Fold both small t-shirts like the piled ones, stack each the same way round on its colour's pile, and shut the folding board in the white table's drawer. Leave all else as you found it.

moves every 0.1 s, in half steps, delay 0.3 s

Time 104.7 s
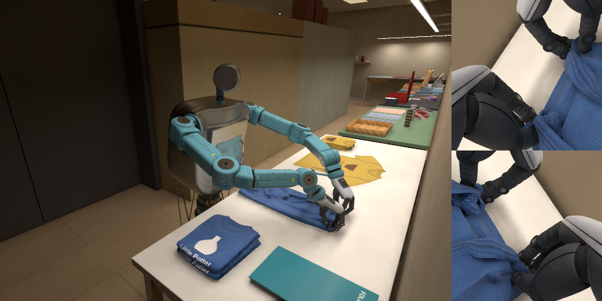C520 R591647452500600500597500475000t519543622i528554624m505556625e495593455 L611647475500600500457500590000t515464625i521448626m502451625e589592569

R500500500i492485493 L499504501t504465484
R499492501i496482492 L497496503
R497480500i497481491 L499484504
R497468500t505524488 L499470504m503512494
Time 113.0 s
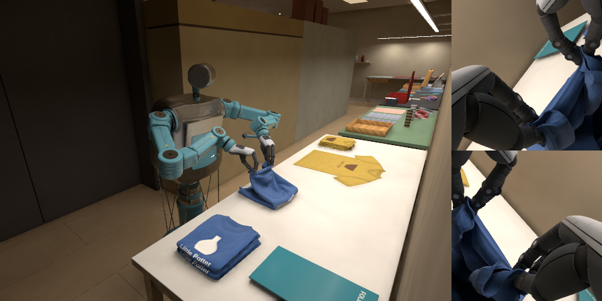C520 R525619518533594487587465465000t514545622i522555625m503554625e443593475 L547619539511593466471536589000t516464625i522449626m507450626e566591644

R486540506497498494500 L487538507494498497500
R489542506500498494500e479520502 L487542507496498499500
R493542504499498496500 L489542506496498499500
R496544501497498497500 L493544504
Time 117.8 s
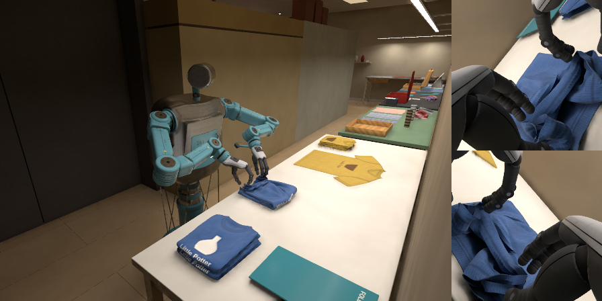C520 R516634523518598494592481467032t515524624i521572625m504571625e440597476 L538634546507598482463519591040t515481624i521425625m504425625e565597640

R501446479510500527500e518446493 L520444502527494512500
R502450480509500525500 L521450501524494512500e509450470
R502456480507500521500 L518456501521496510500
R503466486506500517500 L514466500516496507500
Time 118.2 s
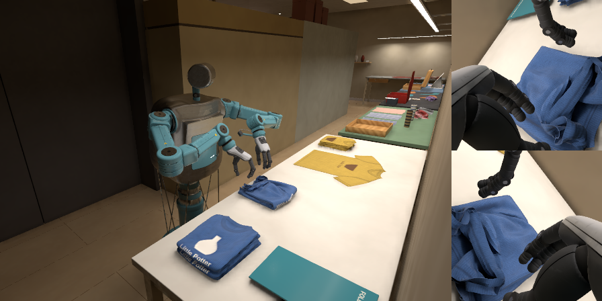C520 R515622520498600501594502466040t515519624i521575625m504574625e444586474 L541622548499600502459498591040t515481624i521426625m504425625e568587632

R501476490504500513500 L511476500511496505500
R501486493 L506486500
R500494497500500503500 L501494501501500501500
hold
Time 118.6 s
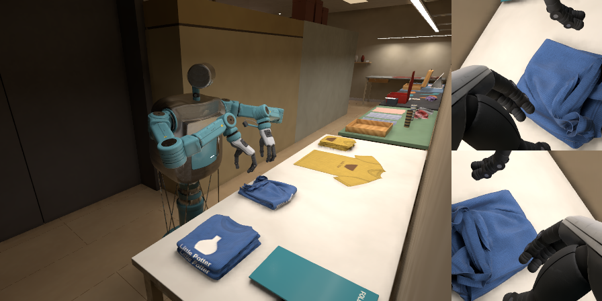C520 R515614517485599505593516467040t515519624i521575625m504574625e447579474 L544614548493599515457484589040t515481624i521426625m504425625e569580627

hold
hold
hold
R501508501500500497500t500504500i500498500m500497500 L499508499499496499500t500496500i500503500m500504500
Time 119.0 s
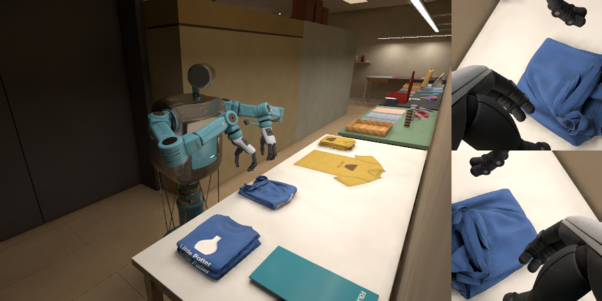C520 R515613516483598505593517467040t515519624i521575625m504574625e447579474 L545613548492599515457483589040t515481624i521426625m504425625e569579627

R501518504500500494500i500497500m500496500 L497518500497494497500t500495500i500504500m500505500
R501530504497500492500i500497500 L494530500493490496500i500504500
R503538506496500490500i500500501m500501500 L493538502490486493500t500496500i500504500m500504500
R504546510496500487500t500507499i500497500m500499500 L493546502489482492500t500498500i500501500m500501500
R504552510496500487500t500499500i500501500m500501500 L492552500489480492500t501490498i500506499m500503499
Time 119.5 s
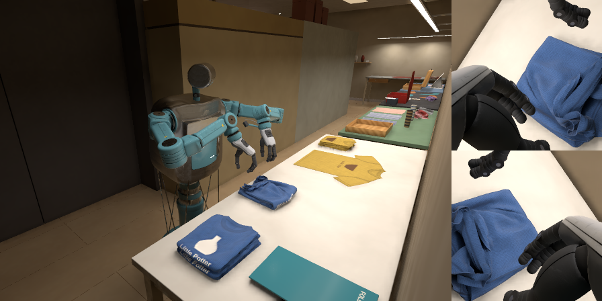C520 R515617517487599505593514467034t515523624i521572625m504571625e446581474 L544617548493599512453486587032t515477624i521429625m504430625e568582628

R504552510497500486500t500504499i500497499m500498500 L492554500487482493500t500499500i500501500m500501500
R503550508496500487500t500497500i500499500m500500501 L493552502489484495500t500493498i500505499m500503499
R502546507497500492500 L496548501493490496500t499503501i500499501m500500501
R501542504t500497501 L497544500t500497500i500502500m500501500e494518503
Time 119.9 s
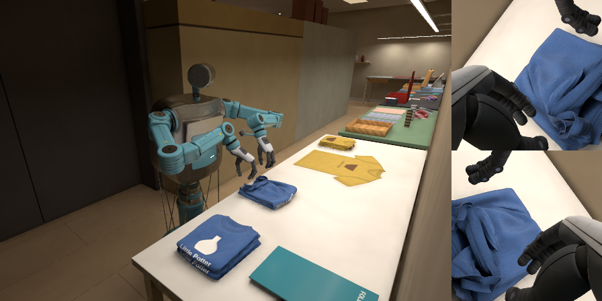C520 R517627519496600502594504467031t515525624i521571625m504571625e444589474 L543628548498600503441496581022t516470623i521434625m504432625e567589629

R500540500 L499540499t500504501i500498501m500499501
R500536500 L500536500
R500528500e496508501 L500530500
R500520500 L500522500
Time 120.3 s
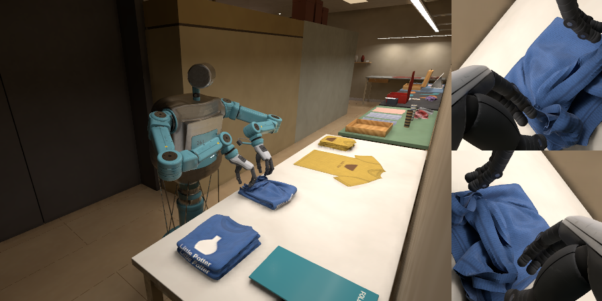C520 R517637520500600500594500467033t515523624i521570625m504571626e442595475 L542637548500600500438500578022t515470624i521434625m504433625e566594630

R500514500 L500516500
R500510500 L500510500
L500506500
hold
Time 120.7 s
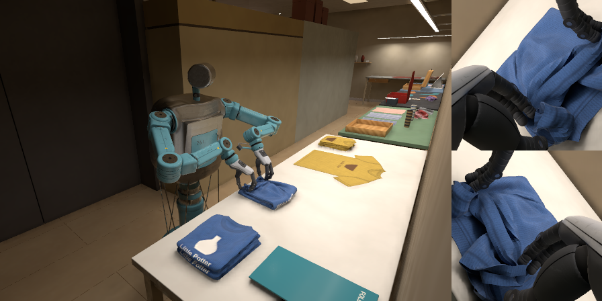C520 R517642520500600500594500467033t515523625i521570625m504571626e441596476 L542642548500600500438500578025t515473624i521433626m504432625e565597631

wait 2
Rt500503500m500497500 Lt500499501i500502500m500502500
Rt500506500i500496501m500494500 Lt500496500i500506500m500505500
Rm500494500 Lt500495500m500505500
Rt500505500i500495500m500494499 Lt500494500i500506500m500506500
